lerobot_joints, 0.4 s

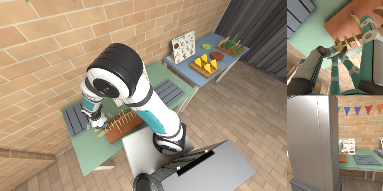R joints -47 26 124 7 27 -151, 354 332 165, 0 8 -100, -98 -20 -2, 3, tips 0 -10 146, 89 -29 145, 6 7 148, -6 7 147, -89 -29 145. Torso joints 759. Base. Camera 6 159 913, 51 -23 -83, -41 -91 0
{"j1.pos": -46.7, "j2.pos": 25.9, "j3.pos": 124.0, "j4.pos": 6.6, "j5.pos": 26.8, "j6.pos": -150.6, "grip.pos": 2, "thumb_x.pos": 0.0, "thumb_y.pos": -9.6, "thumb_z.pos": 146.3, "index_x.pos": 89.3, "index_y.pos": -29.3, "index_z.pos": 145.2, "middle_x.pos": 6.0, "middle_y.pos": 7.4, "middle_z.pos": 147.5, "ring_x.pos": -5.7, "ring_y.pos": 6.7, "ring_z.pos": 147.1, "little_x.pos": -89.0, "little_y.pos": -28.8, "little_z.pos": 144.9, "t1.pos": 758.7, "forward.pos": 0.0, "left.pos": 0.0, "turn_left.pos": 0.0}

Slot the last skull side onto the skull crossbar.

{"j1.pos": -46.7, "j2.pos": 27.3, "j3.pos": 124.0, "j4.pos": 6.9, "j5.pos": 25.4, "j6.pos": -150.9, "grip.pos": 0, "thumb_x.pos": 0.5, "thumb_y.pos": 3.9, "thumb_z.pos": 138.1, "index_x.pos": 89.5, "index_y.pos": -29.2, "index_z.pos": 144.9, "middle_x.pos": -4.5, "middle_y.pos": -3.7, "middle_z.pos": 138.6, "ring_x.pos": 4.3, "ring_y.pos": -8.0, "ring_z.pos": 136.1, "little_x.pos": -88.7, "little_y.pos": -28.6, "little_z.pos": 145.1, "t1.pos": 758.7, "forward.pos": 0.0, "left.pos": 0.0, "turn_left.pos": 0.0}
